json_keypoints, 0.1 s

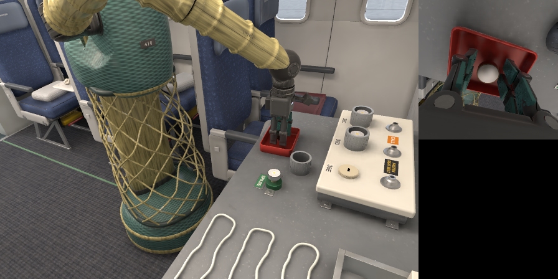R 708 150 35, 0 0 -100, 43 -90 0, 48. Camera 1183 -465 553, -68 48 -56, 62 78 -10
{"arm": {"points": [707.4, 150.0, 154.7, 693.1, 181.1, 34.7, 722.3, 119.3, 34.6]}}

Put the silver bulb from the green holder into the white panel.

{"arm": {"points": [707.4, 149.9, 159.4, 693.3, 180.9, 39.4, 722.4, 119.2, 39.5]}}
